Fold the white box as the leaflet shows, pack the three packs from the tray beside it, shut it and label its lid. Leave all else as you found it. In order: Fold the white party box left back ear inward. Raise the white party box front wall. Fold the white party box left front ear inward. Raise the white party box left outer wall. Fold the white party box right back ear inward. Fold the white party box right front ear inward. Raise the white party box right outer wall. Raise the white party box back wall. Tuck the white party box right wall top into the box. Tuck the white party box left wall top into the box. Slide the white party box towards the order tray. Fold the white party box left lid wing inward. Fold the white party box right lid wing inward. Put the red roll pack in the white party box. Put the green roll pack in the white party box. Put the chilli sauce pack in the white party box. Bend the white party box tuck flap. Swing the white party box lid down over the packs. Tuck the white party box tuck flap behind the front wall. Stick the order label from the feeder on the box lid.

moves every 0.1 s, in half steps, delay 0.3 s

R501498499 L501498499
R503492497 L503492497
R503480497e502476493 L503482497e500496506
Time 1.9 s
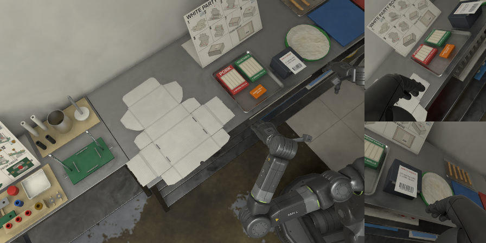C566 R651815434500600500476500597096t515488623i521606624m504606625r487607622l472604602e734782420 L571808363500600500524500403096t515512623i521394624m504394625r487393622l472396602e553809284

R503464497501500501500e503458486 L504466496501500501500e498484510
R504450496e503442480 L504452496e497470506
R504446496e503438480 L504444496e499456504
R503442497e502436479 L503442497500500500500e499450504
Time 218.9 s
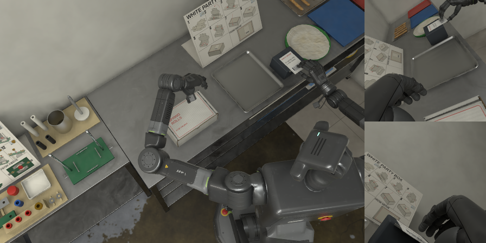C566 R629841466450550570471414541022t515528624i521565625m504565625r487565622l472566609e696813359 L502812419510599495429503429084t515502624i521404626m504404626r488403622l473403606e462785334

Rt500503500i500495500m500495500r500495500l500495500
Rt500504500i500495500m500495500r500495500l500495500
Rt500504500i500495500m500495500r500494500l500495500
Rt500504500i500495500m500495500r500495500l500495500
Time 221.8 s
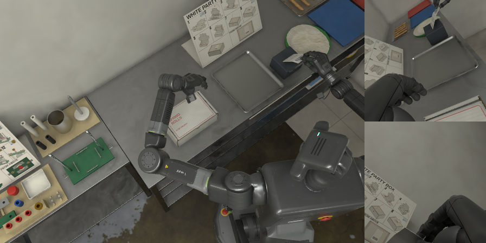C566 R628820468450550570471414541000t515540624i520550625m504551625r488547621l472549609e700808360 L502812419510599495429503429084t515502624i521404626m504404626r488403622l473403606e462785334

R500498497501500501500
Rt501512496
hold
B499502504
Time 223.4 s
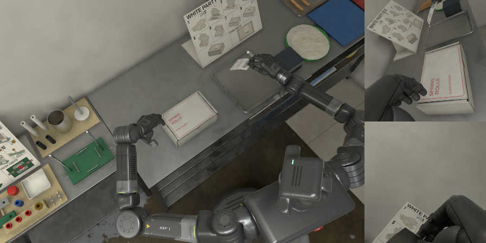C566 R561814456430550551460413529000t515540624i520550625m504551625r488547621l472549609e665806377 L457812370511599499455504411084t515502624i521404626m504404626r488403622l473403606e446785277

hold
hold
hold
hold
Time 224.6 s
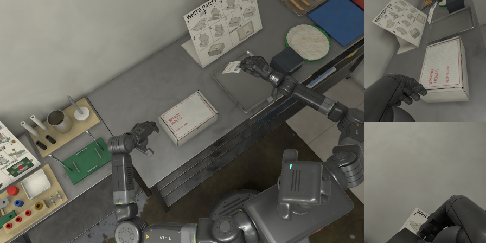C566 R554814455428550548459413528000t515540624i520550625m504551625r488547621l472549609e661806379 L453812365511599499458503409083t515502624i521404626m504404626r488403622l473403606e445785271

hold
Re494516491
hold
Re492518491
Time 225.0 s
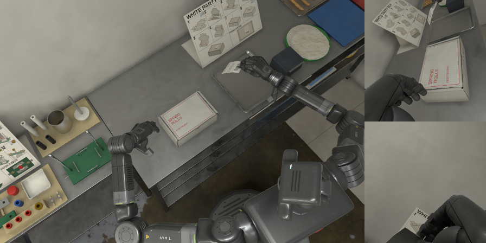C566 R554814455428550548459413528000t515540624i520550625m504551625r488547621l472549609e660809377 L453812365511599499458503409083t515502624i521404626m504404626r488403622l473403606e445785271

hold
Re492516491
hold
Re492514491
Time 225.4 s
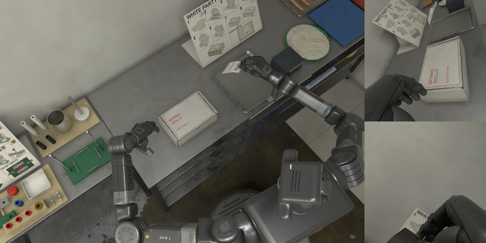C566 R554814455428550548459413528000t515540624i520550625m504551625r488547621l472549609e659812376 L453812365511599499458503409083t515502624i521404626m504404626r488403622l473403606e445785271

hold
Re490516490
hold
Re489518491
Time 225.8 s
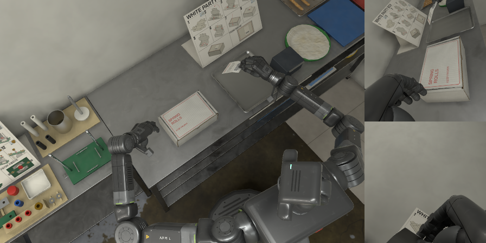C566 R554814455428550548459413528000t515540624i520550625m504551625r488547621l472549609e657815374 L453812365511599499458503409083t515502624i521404626m504404626r488403622l473403606e445785271

Rt500511496m501495498e487520490
Re485522487
R482496481500504500500 L514504520499498504500t500494500i500505500m500505500r500505500l500505502
R447496448499510501500 L537518559494494508500t500489500i500511500m500511500r500511500l500510503
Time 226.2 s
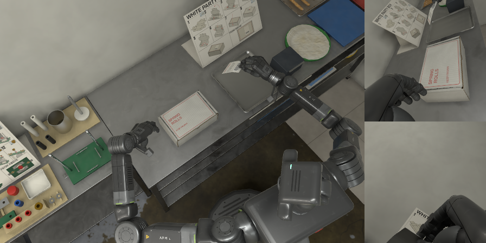C566 R554814455428550548459413528000t515540624i520550625m504551625r488547621l472549609e655818372 L453812365511599499459503409083t515502624i521404626m504404626r488403622l473403606e445785271

R422496425499516501500e502474525 L554528590493492513500t500488500i500511500m500512500r500512500l500510502
R414498417497518503500e485476531 L559530601493492513500t500489500i500511500m500511500r500511500l500508501
R416500417497518503500e460494525 L559530601493492513500t500492500i500503500m500502500r500505500l500503500
R412498412497518503500e436518512 L562530601491492514500t499500500i500501500m500502500r500501500l500502500
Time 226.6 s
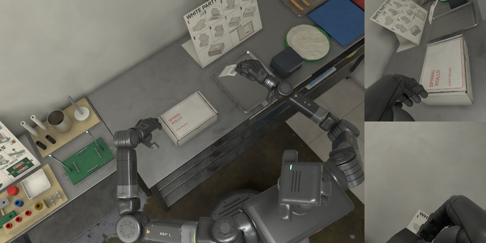C566 R547814448430550551461413530000t515540624i520550625m504551625r488547621l472549609e654819372 L458815372507600496461500408068t515495624i521411626m504411626r488411622l473411609e446786276

R412496415499518501500e417534500 L551524579496494513500t500498500i500502500m500502500r500501500
R412494415499518501500e404542487 L528512543498496507500t501486498i500509499m500506499l500501500
R412496415499518501500e394546477 L510504513t500499500i500502500m500502500
R411496414499518501500e386544466
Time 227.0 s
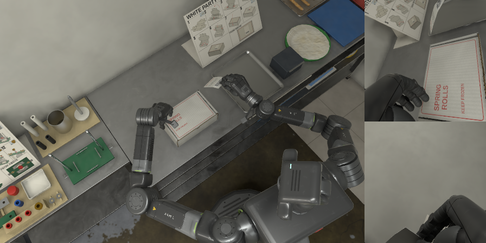C566 R527814429437549560467413537000t515540624i520550625m504551625r488547621l472549609e643820377 L470822395498599490467490406055t515488624i521418626m504418626r488418622l473417609e455788302

R412498415499518501500e380538457 L500498497
R411496417497518503500e378530449 Lt500503500m500499500
R427508434497516503500e399520453
R455526465
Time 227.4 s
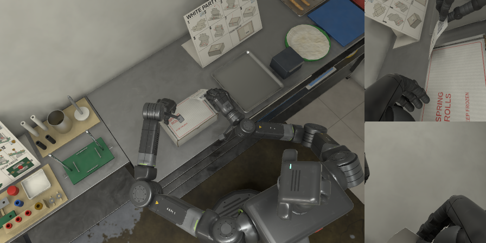C566 R509813412445550567473413542000t515540624i520550625m504551625r488547621l472549609e620828370 L471823397497599490468490406050t515486624i521420626m504420626r488419622l473417609e456788304

R480530491
R496516501500500500500
hold
hold
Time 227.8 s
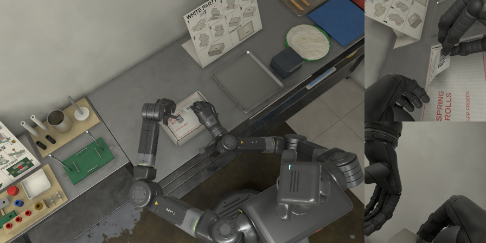C566 R498817404449550570477414545000t515540624i520550625m504551625r488547621l472549609e606831364 L471823397497599490468490406051t515486624i521420626m504420626r488419622l473417609e456788304

hold
hold
hold
R504498501
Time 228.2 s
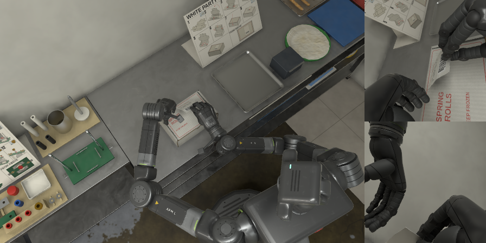C566 R497818404449550570477414545000t515540624i520550625m504551625r488547621l472549609e606831363 L471823397497599490468490406051t515486624i521420626m504420626r488419622l473417609e456788304

hold
hold
hold
R508508506
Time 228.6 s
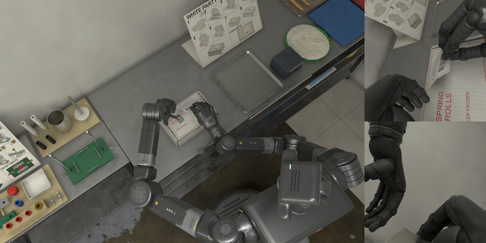C566 R497818404449550570477414545000t515540624i520550625m504551625r488547621l472549609e606831363 L471823397497599490468490406051t515486624i521420626m504420626r488419622l473417609e456788304

R511518509
R513528504501500501500
R511530495503500503500 L507500502
R513530487504500501500 L528508515
R513526485506502503500 L550518529
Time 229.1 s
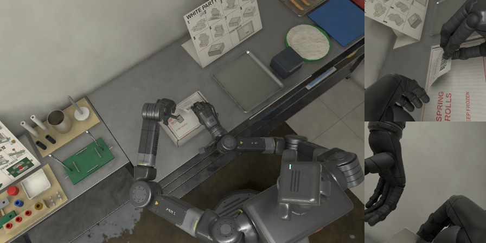C566 R499822405449550570478413545000t515540624i520550625m504551625r488547621l472549609e608832362 L471823397497599490468490406051t515486624i521420626m504420626r488419622l473417609e456788304

R512526486507502504500 L563522539
R510526487506500506500 L562524541
R509520489506500506500 L556528535
R507514490506500503500 L549530528
